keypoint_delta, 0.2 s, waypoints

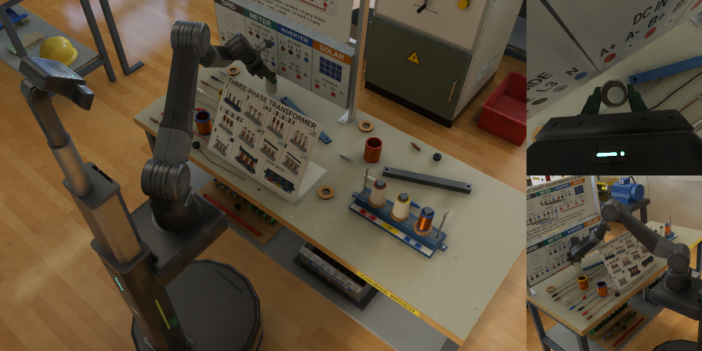R -40 1341 1612, 50 84 20, 36 0 -93, 46. Base. Camera 1437, -4 77 63, 100 5 0

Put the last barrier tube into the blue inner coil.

R537456439517506460482506476 B500500500
